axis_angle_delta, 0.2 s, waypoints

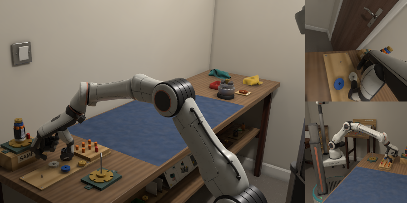R 633 -455 33, 0 1 -100, 100 1 0, 27, tips 23 32 155, 23 101 156, 9 62 105, -14 57 94, -31 55 84. Base. Camera 380 789 703, -9 -94 -33, -100 8 3

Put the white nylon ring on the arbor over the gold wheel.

position: 0.3 -0.2 -1.0; rotation: -0.66 -0.57 -0.49 1.0; gripper: 2.8; thumb: 0.0 0.0 0.0; index: 0.0 0.0 -0.1; middle: 0.0 0.0 0.0; ring: 0.0 0.0 0.0; little: 0.1 0.0 0.0
